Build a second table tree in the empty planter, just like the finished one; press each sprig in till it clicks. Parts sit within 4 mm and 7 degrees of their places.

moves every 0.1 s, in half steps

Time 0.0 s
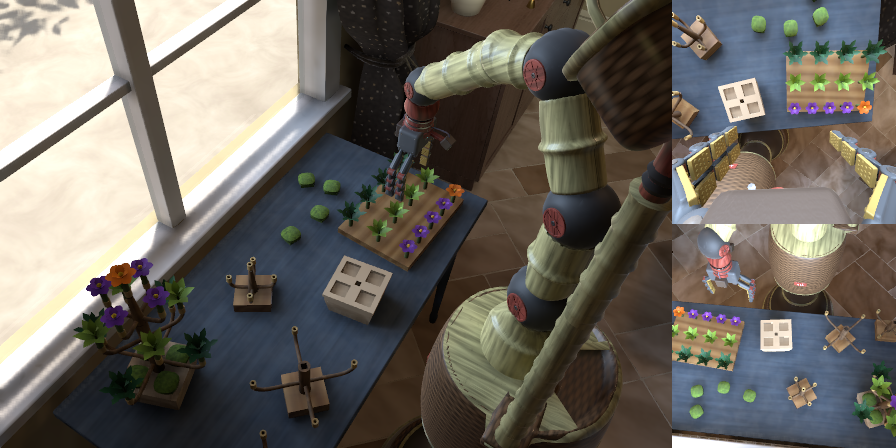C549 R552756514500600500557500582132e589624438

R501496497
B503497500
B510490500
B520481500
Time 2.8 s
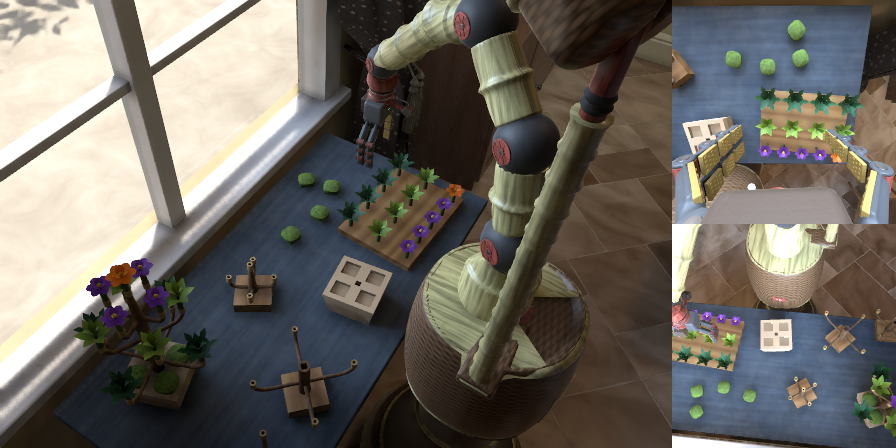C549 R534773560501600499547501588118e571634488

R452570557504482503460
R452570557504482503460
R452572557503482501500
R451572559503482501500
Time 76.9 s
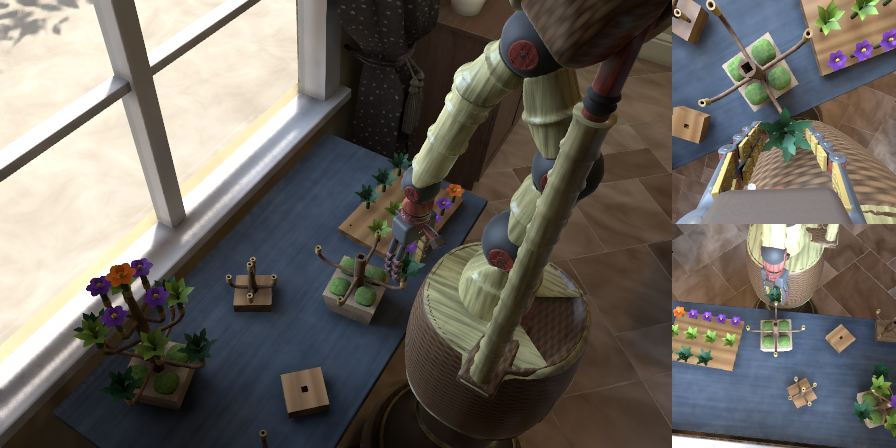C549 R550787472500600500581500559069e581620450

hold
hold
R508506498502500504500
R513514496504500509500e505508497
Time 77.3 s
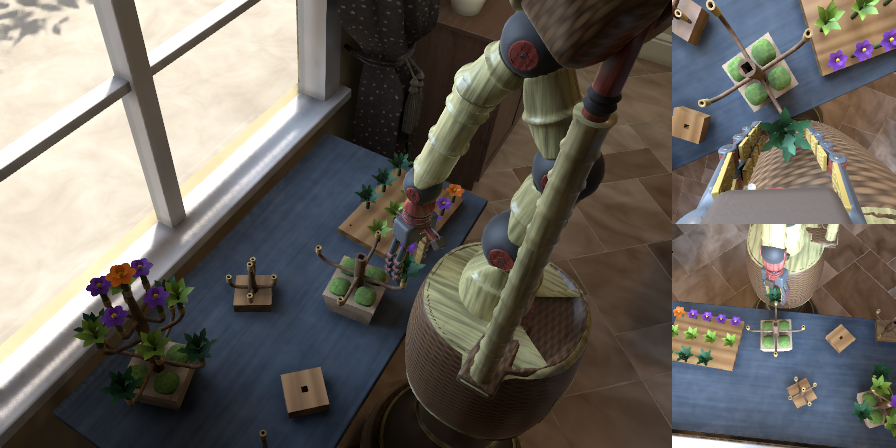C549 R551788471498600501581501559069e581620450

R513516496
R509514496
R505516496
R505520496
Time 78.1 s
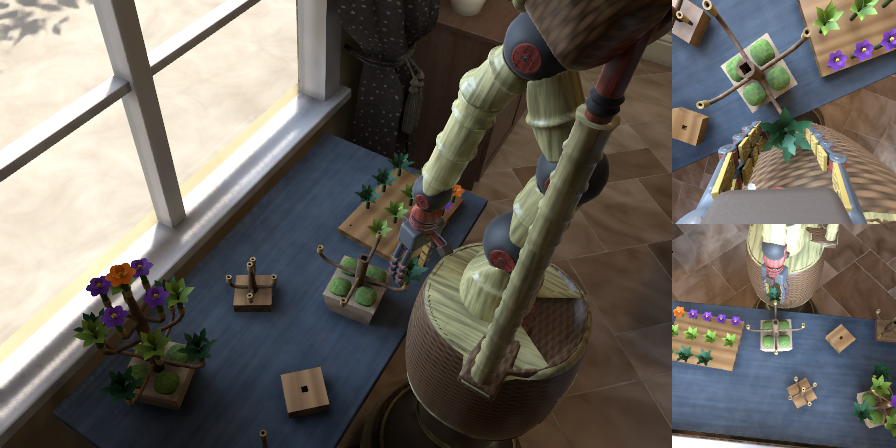C549 R553789471495600503581502559070e582621450

hold
R499512498e490510507
R496506500e498510501
R490498503495500494500
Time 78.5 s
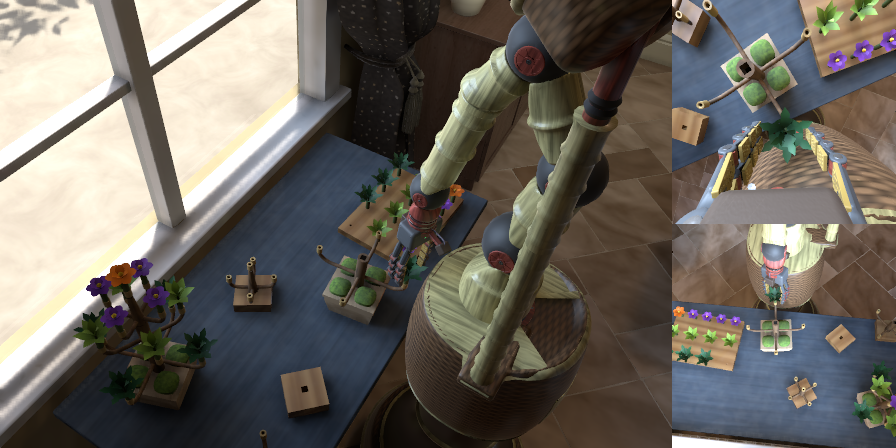C549 R552789471497600503581501559070e583622449

R487490504494500492519
R488492503495500494500
R496496502
hold
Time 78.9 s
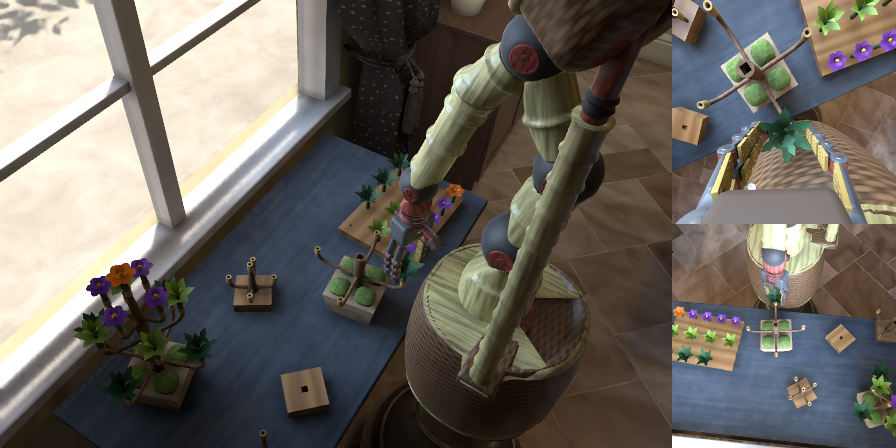C549 R550787472501600500581499559074e581621449

hold
hold
hold
hold
hold
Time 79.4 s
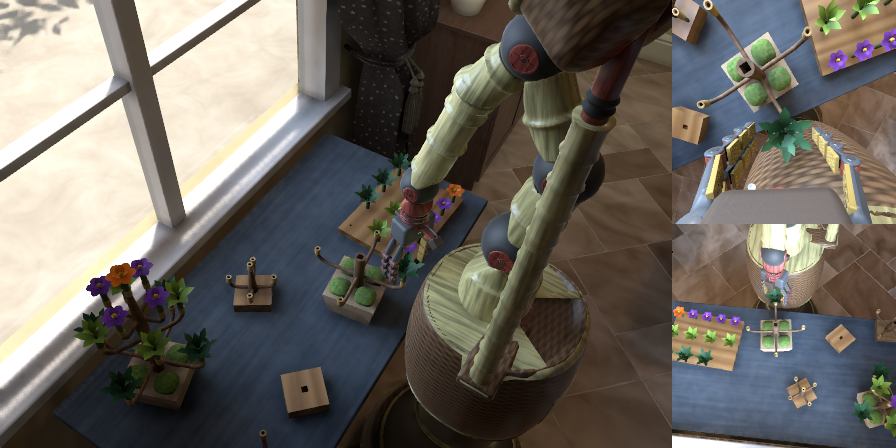C549 R550788472500600500581500559089e581622450

hold
R502488499
R502476499
R502458499
R501442506
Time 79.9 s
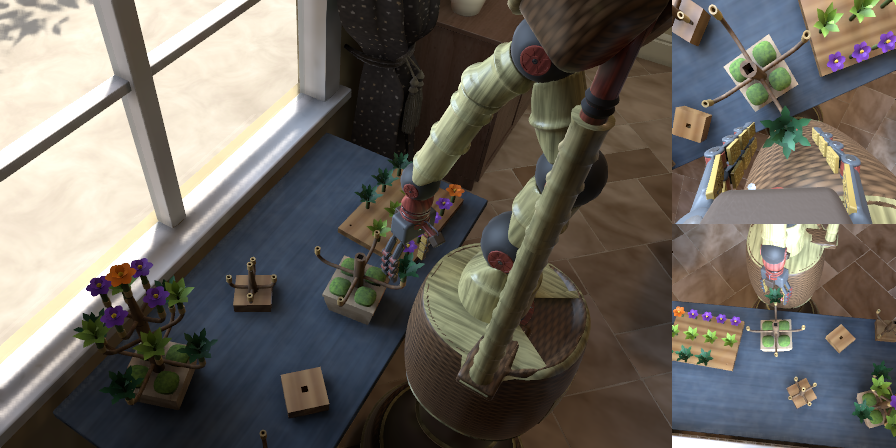C549 R550783472500600500581500559089e586620446

R498428528500502500500
R493424554
R485444585500504500500
R482472604499506498500
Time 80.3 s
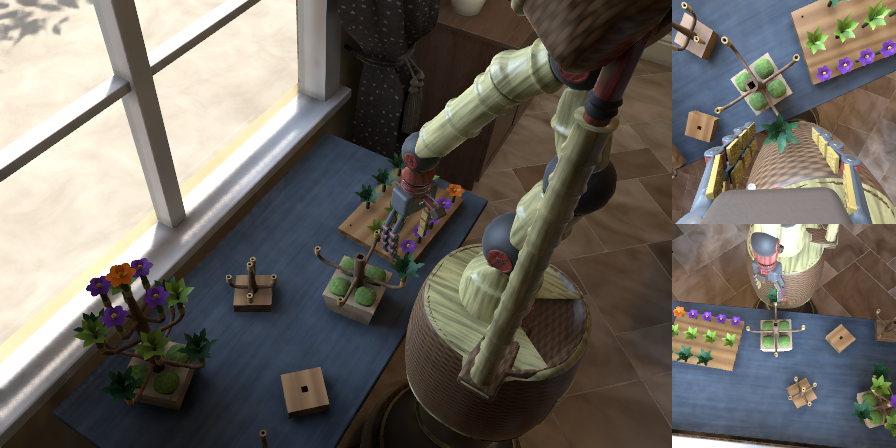C549 R549770481499600500581500558089e595617440

R481502613499508498500
R482518615502508499500
R485532612502508499500
R486538609502506499500
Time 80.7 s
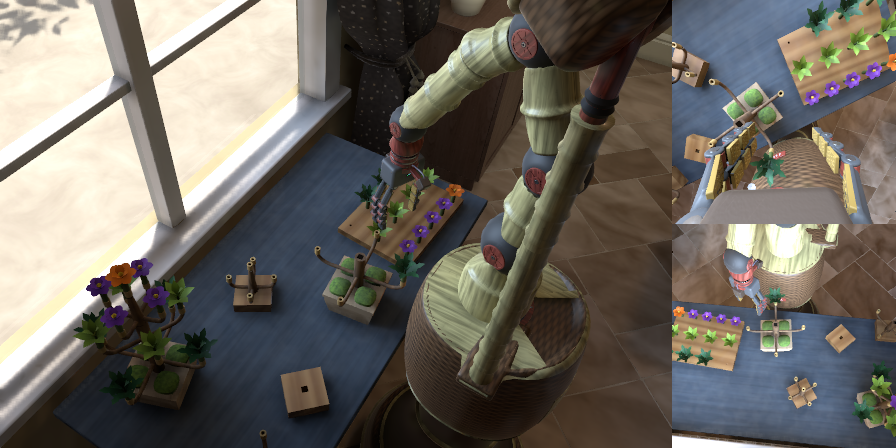C549 R544772504500600499584500553089e583620455

R485542607503506501500
R484546605503506501500
R485548603503508501500
R485552603503508501500
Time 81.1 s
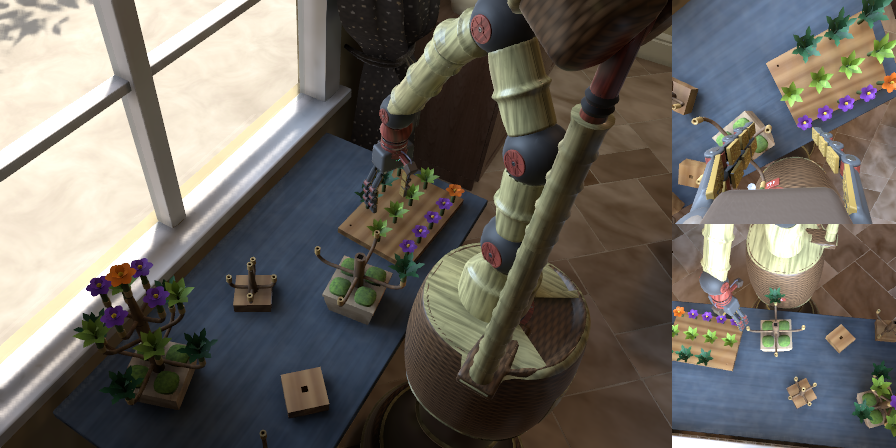C549 R541782525500600499587501549089e573627476

R485552603504508500500
R484554601504506500500
R483556599503506501500
R484558596502506499500
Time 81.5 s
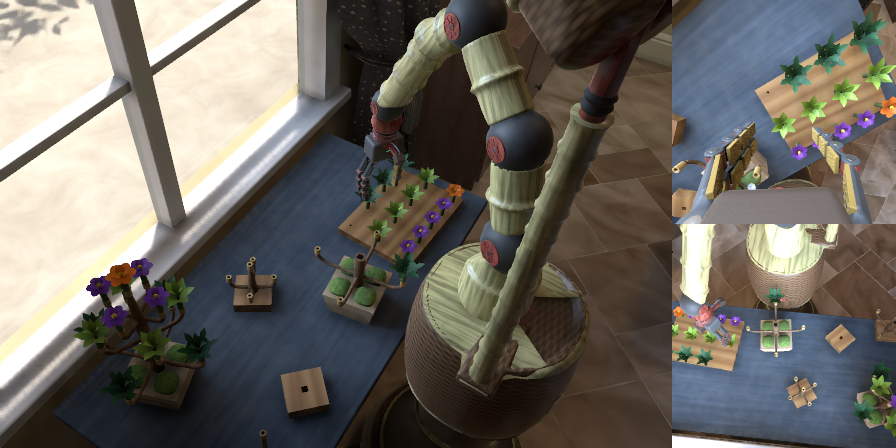C549 R537793546500600499589501545089e567638494

R485560594503506501500
R486562587503506501500
R489560570503506501500
R489552552
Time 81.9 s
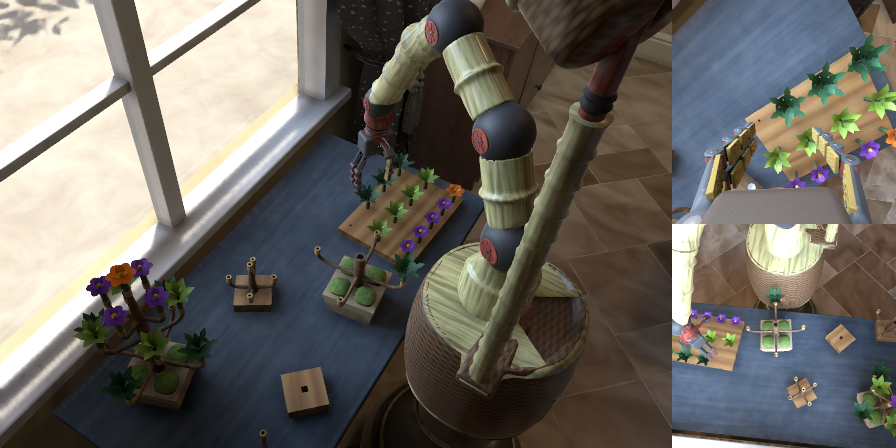C549 R534805564500600499591501541089e562651509

R493540532
R498526519
R501514506
hold
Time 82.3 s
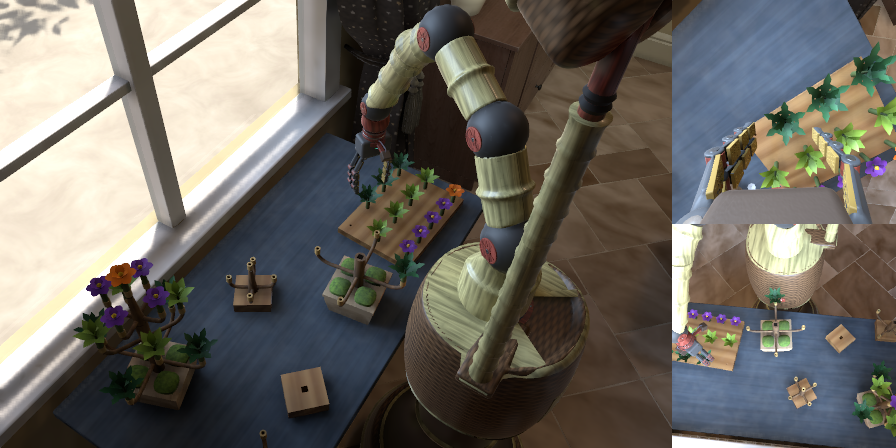C549 R533812569500600499591500541089e560657514

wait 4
R499496498
hold
hold
R500496496
